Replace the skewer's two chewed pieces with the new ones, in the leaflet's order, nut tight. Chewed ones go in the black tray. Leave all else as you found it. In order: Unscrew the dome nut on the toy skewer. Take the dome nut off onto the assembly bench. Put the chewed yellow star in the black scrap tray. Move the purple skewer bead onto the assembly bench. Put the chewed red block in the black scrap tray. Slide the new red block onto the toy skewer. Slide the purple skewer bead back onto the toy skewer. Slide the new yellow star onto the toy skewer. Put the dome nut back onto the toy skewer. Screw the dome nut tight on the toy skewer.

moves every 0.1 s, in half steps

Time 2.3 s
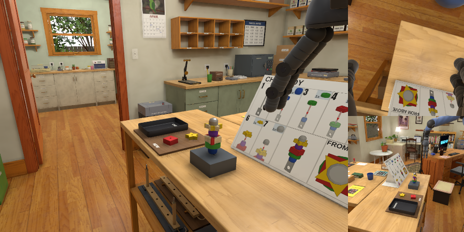C516 R559523328499600500437499578152t500408677i515590678m485590678e500405239

R496496501
B501504503
B503514511
B506527521
B509540531
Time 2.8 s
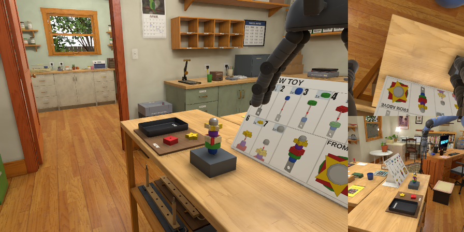C516 R557523339499600501435499576152t500408677i515590678m485590678e501405249

B511550540
B513558546
B513562548
R498498494 B513562548
B512559547
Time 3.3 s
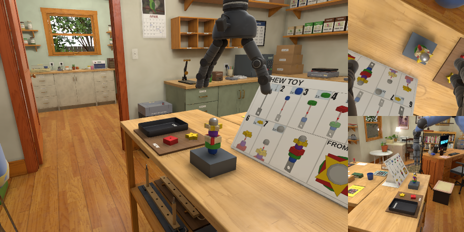C516 R535523403499600500422500563152t500408677i515590678m485590678e497405298

B511552542
B509542534
B507529523
B504516513
hold
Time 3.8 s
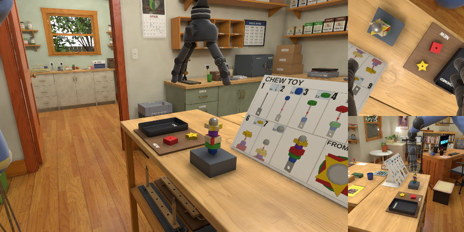C516 R521523433499600500417500556152t500408677i515590678m485590678e491406329

hold
hold
hold
R496502493499514498500t500501500i500499500m500499500
R502510477499530498500t500510500i500490500m500490500
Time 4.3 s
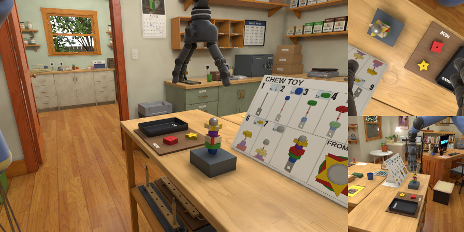C516 R521523433500600500419500558152t500408677i515590678m485590678e491406330

R505514467499548498500t500512500i500488500m500488500
R506516465500560500500t500511500i500489500m500489500
R505514467500574500500t500508499i500490499m500490499
R505516467500584500500t500507500i500489500m500489500
R505514467499592498500t500506500i500489500m500489500
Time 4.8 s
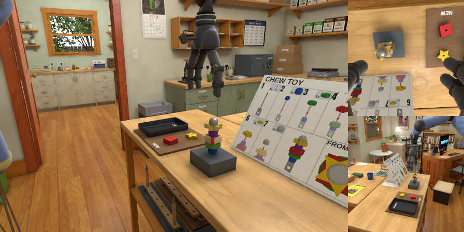C516 R524528423500600500472500596123t500425677i515570678m485570678e495414320

R505516467500594500500t500506500i500488500m500488500e513536467
R505516465500596500500t500507500i500489500m500489500e499512475
R503514468500594500500t500507500i500489500m500489500e494504479
R503514468499594498500t500508500i500488500m500488500e487492483
R505514467500590500500t500509500i500488500m500488500e493506477
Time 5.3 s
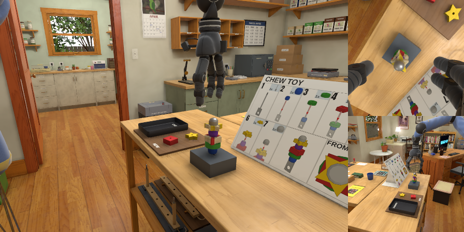C516 R526533414500600500555500583095t500436677i515553678m485553678e494417313

R506514465500580500500t500509500i500488500m500488500e504522470
R506516465500570500500t500509500i500488500m500488500e511536466
R505516467500554500500t500509500i500488500m500488500e501518475
R503512474500540500500t500509500i500488500m500488500e488492489
R497504484499522498500t500511500i500488500m500488500e489486497
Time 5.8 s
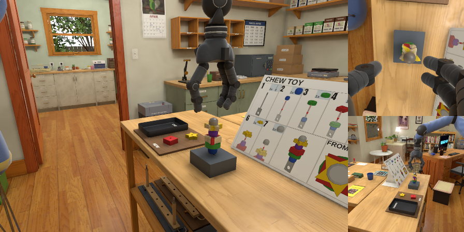C516 R528538406499600500589501545064t500449677i515536678m485536678e493419307

R496498495t500511500i500494500m500494500
Rt500512500i500494500m500494500
R499498498500500500500t500512500
R498498499i500499500m500499500
Rt500508498i500493498m500493498
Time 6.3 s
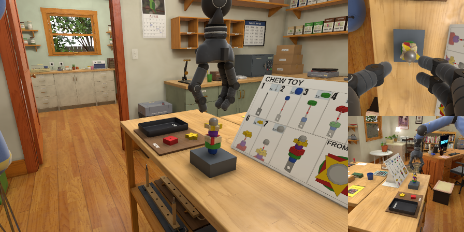C516 R528538406500600500590500544041t500466677i515529678m485529678e492418307

R496498501500502500500t500504500i500499500m500499500
R497510505500514500500t500507498i500495499m500495499
R499526511500526500500t500513497i500492498m500492498
R501540512500524500500t500501500i500502500m500502500
R500546508499514498500t500500501i500499501m500499501
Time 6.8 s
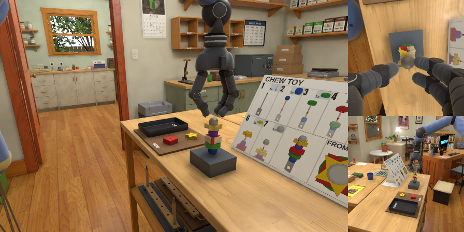C516 R528544408499600500595501530026t500475675i515523677m485523677e496421309

R497538503t500500502i500498501m500498501
R494524502i500497501m500497501
R496508501502500499500t500504500i500496500m500496500
Rt500504500i500496500m500496500
Rt500504500i500495500m500495500
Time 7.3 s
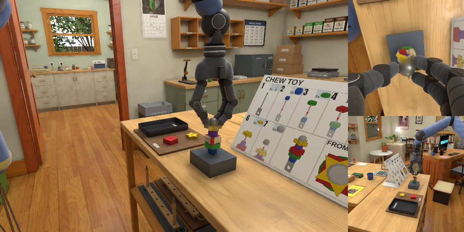C516 R528549408500600500596500529020t500477677i515519678m485520678e498424310

Rt500499500i500495500m500495500
Rt500502499i500499499m500498499
Rt500507497i500496498m500495498
Rt500514495i500493497m500493497
Rt500515495i500491497m500491497
Rm500490496
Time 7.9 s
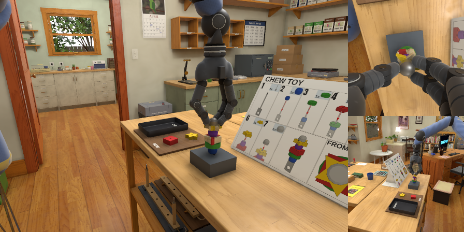C516 R528550409500600500596500529017t500479676i515518678m485519678e498425310

Ri500490497
Rt500512496
hold
R496496499
R494494502
R494492502
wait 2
R496496499
R496496499500498500500
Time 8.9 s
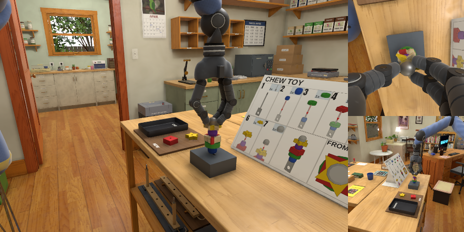C516 R528549409500600500596500529017t500479676i515519678m485519678e498424310

R496496499500468500500
R498496499500428500500
R498496499500404500500e491480511
R498496499500400500500
R498494499500400500500
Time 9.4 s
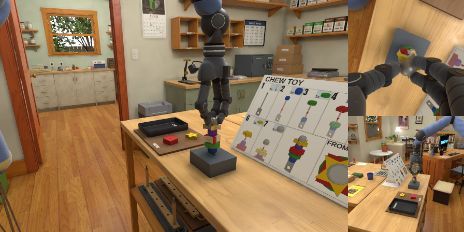C516 R528549409500600500562500578017t500480676i515519678m485518678e496420312

R498496499500400500500
R498496499500400500500e488476516
R499496498500400500500i500489496
R498494501500400500500
R500494500500400500500
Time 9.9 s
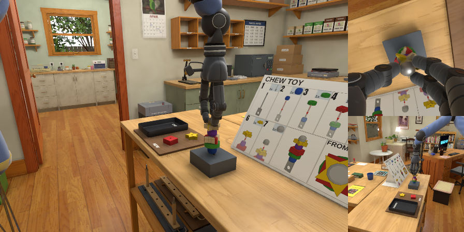C516 R528549409500600500477500597017t500480676i515519678m485518678e492413316

R500496500500402500500
R498496501500400500500e489476520
R496494501499400498500
R496494501499400498500
R498494501500400500500e489478520
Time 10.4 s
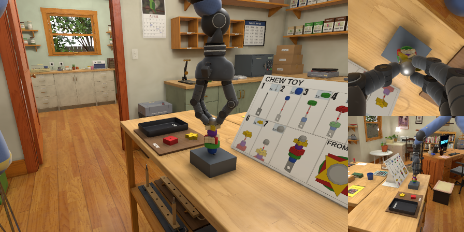C516 R528549409501600499409501542017t500480676i515519678m485518678e489406321

R498496501500398500500
R498496501500396500500
R496496501500396500500e486478523
R496494501500396500500
R494494502500396500500
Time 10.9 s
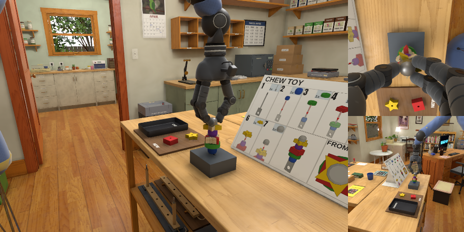C516 R529549409500600500412500453017t500479676i515519678m485518678e484399328

R496494499500396500500e487478527
R496496499500396500500
R494496500500396500500
R494496500500396500500
R496494499500396500500e484480532
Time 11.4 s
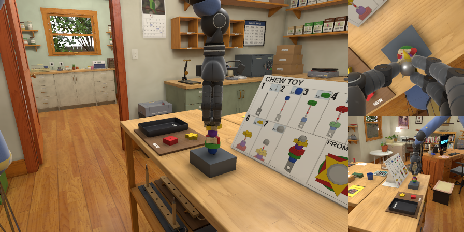C516 R528549409500600500486500401016t500479676i515519678m485518678e479392335

R496494499500396500500
R496494499500396500500
R496494499500396500500e487482535
R497496497500398500500
R496496499500398500500
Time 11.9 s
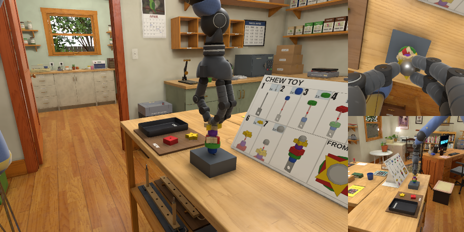C516 R528549409500600500572500431016t500479676i515519678m485518678e474386344

R495496497500398500500e498498515
R497494497500416500500e505504503
R498494499500452500500
hold
hold
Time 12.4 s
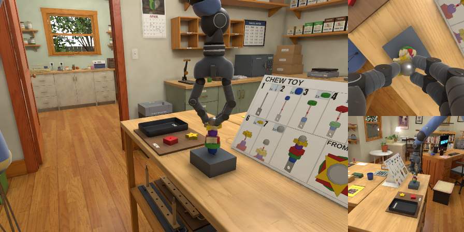C516 R528549409500600500598500482016t500479676i515519678m485518678e473384346

R496496501500498500500t500510496i500490496m500493498e513512488
R498496499500494500500t500504498i500496498m500497499e519518480
R498494499500496500500t500499500i500501500m500501500e520520475
R498494499500508500500t500498500i500502500m500502500e518520476
R498494499500544500500t500497500i500503500m500503500e521522473
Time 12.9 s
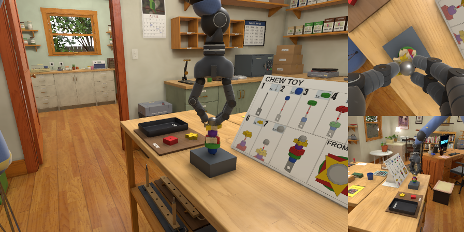C516 R528549409499600500598501482020t500478676i515520678m485519678e475387341

R496494501500580500500t500496500i500504500m500504500
R497496503500600500500t500497500
R498498501500606500500t500499500
R498498501500606500500
R498498501500604500500
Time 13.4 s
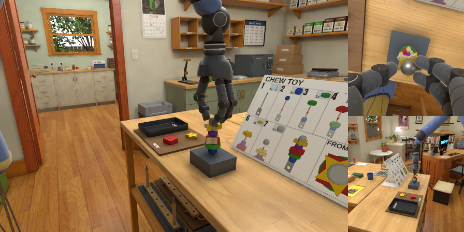C516 R528548409499600500552501414027t500474676i515524678m485523678e480394332

R498498501499604498500i500501500m500501500e523528479
R498496501499604498500
R498496501500602500500t500499500i500501500
R499496498500604500500m500501500
R499498498500604500500
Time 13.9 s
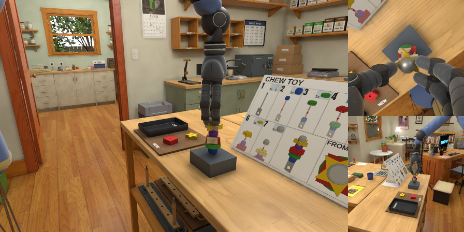C516 R528548409500600500461500408028t500474676i515525678m485524678e485401325

R498498499500602500500e520528482
R498498499500600500500
R498496499500600500500
R498496499500600500500
R498498499500600500500
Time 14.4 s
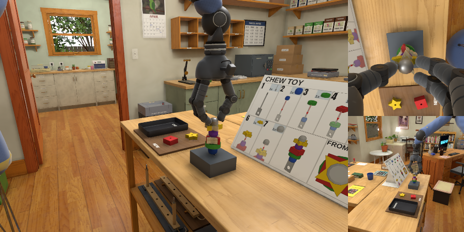C516 R528548409500600500403500475029t500474676i515525678m485525678e489408319

R498498499500598500500
R498498499500598500500e517526487
R496496499500598500500
R496496499500600500500
R495498497500600500500
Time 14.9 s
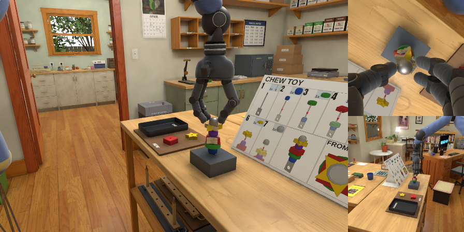C516 R528548409500600500420500560029t500474676i515525678m485525678e493415314

R497498497500600500500
R496496499500598500500
R496496499500600500500e513524494
R494496502500598500500
R494496500500596500500e506508500
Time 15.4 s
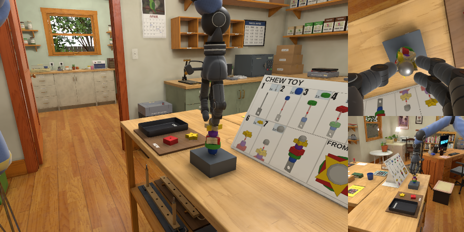C516 R528548409500600500498500600029t500474676i515525678m485525678e496421311

R496498499500592500500
R496496499500594500500
R496498501500596500500
R496496501500600500500e512524492
R496498501500600500500
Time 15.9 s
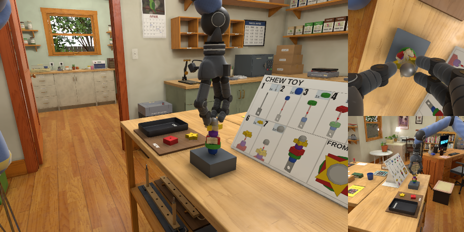C516 R528548409500600500575501566029t500474676i515525678m485525678e498425310

R496496501500590500500t500504500i500495500m500495500
R496498501500556500500
R496500499t500504500i500495500
Rt500504500i500495500m500499500
Rt500504500i500495500m500501500
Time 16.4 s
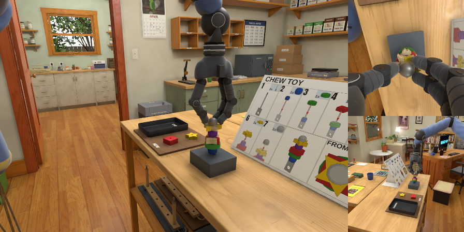C516 R528549409499600500596501529020t500478676i515519678m485521678e500428309

Rt500499500i500495500
Ri500494500
Rt500503499i500498499m500497499
Rt500508498i500496498m500494499
Rt500507498i500498498m500495499
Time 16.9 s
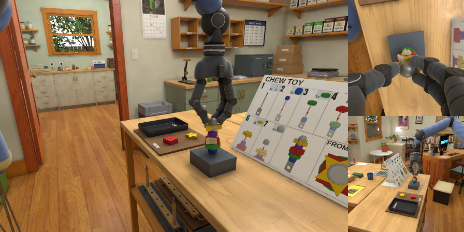C516 R528549409499600500596501529017t500479676i515516678m485521678e500428309

R498498499501476498500i500497499
R499498498501436498500t500506498i500496498m500494498
R499498498500410500500t500507498i500495498m500493498
R499498498500402500500t500508497i500494497m500492497e491478511
R499498498500400500500t500509497i500494498m500491497
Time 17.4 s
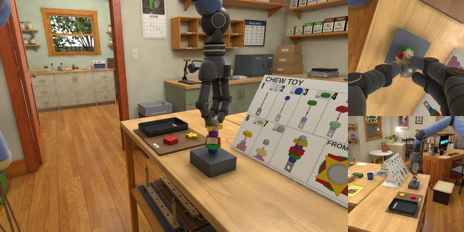C516 R528549408500600500558500581015t500480676i515514677m485521678e498424310

R499498498500400500500t500510497
R500498500500402500500
R500498500500400500500
R498498501499402498500
R498498501500402500500
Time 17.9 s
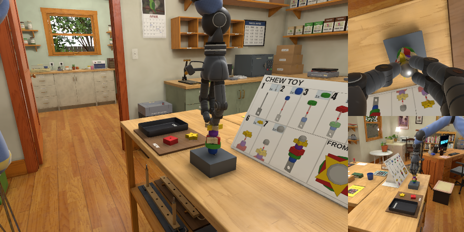C516 R528549408500600500473500596015t500481676i515514677m485521678e495418313

R498498501500400500500e488478516
R498498501500400500500
R498498501500402500500
R498500501500400500500
R499500502500400500500e490478517
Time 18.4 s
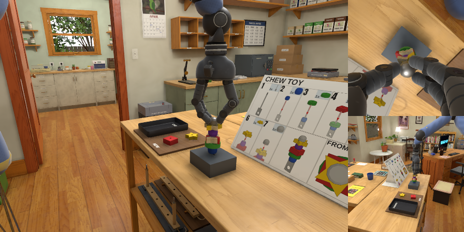C516 R529549409500600500407500538014t500481676i515514677m485521678e491411317

R497498503500398500500
R495500504500396500500i500496499m500490496
R494500502500396500500e489476520
R496498501500394500500
R494498502500396500500
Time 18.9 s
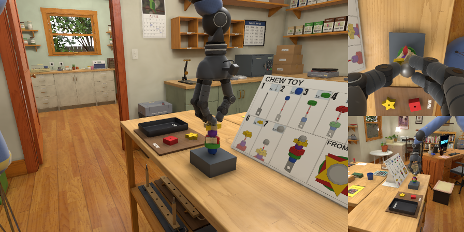C516 R529549409500600499415500448014t500480676i515514677m485521678e487403324

R494500502500396500500e488480522
R494500500500396500500
R494500500501396502500
R494500500501396502500e487478527
R494500500500396500500
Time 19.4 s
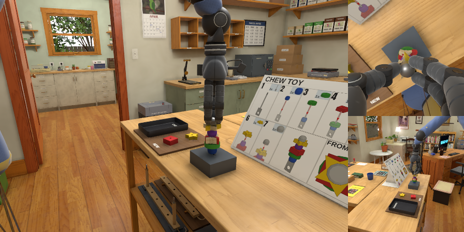C516 R529549409500600500492500400014t500480676i515514677m485520677e482396330

R494498500500396500500
R493500498500396500500t500510496i500497499m500491497
R495500497500396500500
R495498497500396500500e487480533
R495500497500396500500
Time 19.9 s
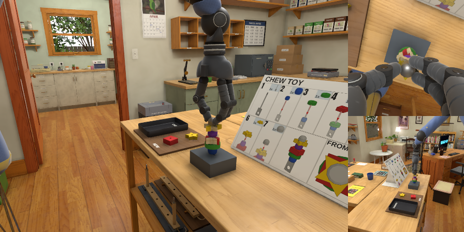C516 R528549409500600500576500435014t500481676i515514677m485521677e477389338

R494498500500396500500
R495498497500408500500t500506498i500498500m500494498
R497500497500442500500t500501500i500499500m500498500e501500510
R497500497500476500500t500499500i500501500m500501500e514514490
Rt500498500i500502500m500502500e521522477
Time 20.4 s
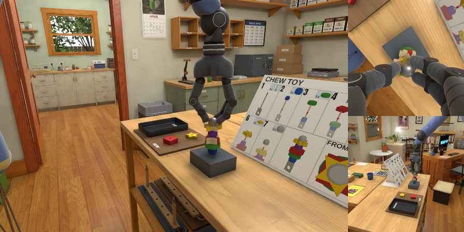C516 R528549409500600500599500485017t500479676i515514677m485522678e474386342

R498500499500514500500t500497500i500504500m500504500
R498498501500552500500t500496500i500507500m500505500e526526474
R497496503500588500500t500495500i500510500
R498496501500602500500m500501500
R498496501500606500500t500498500i500505501m500499500
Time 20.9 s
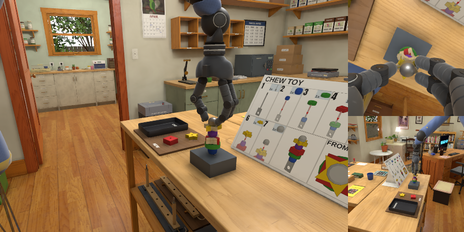C516 R528549409500600500571500430030t500473677i515525677m485526678e479392334

R498496501500604500500i500501501
R498496501500604500500e523528479
R498498501499604498500
R498498501499602498500
R498498501500604500500
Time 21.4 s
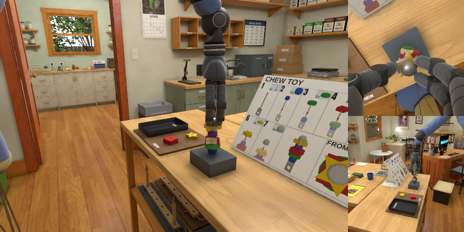C516 R528549409500600500485500401030t500473677i515525678m485525678e484399327

R499498498500604500500
R498496499500604500500
R498496499500604500500e519530480
R498496501502604499500
R498498499499602498500
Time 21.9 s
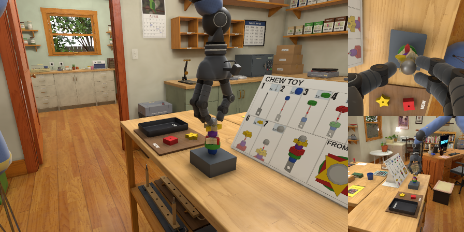C516 R529548409500600501411500454030t500473677i515525678m485525678e489407320

R498498499500600500500
R498498499500600500500
R497498497500600500500e519528486
R497496497500600500500
R496496499500598500500
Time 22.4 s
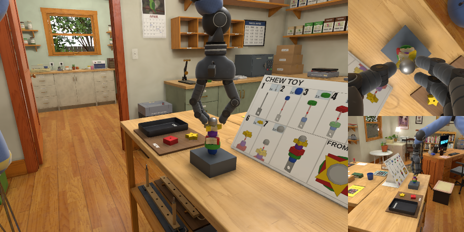C516 R529549409500600500406500534030t500473677i515525678m485525678e493414315

R496498499500598500500
R498498499500600500500
R496496499500600500500
R496496499500596500500
R494496500500592500500e510522493
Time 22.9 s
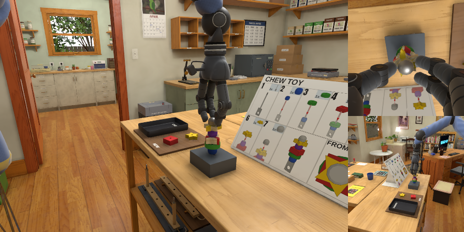C516 R528549408500600500475500597030t500473677i515525678m485525678e496421311

R496498499500594500500e502504501
R496498499500596500500
R496496501500598500500
R496496501502600499500
R496498499500600500500t500502500i500498500m500499500e512526490
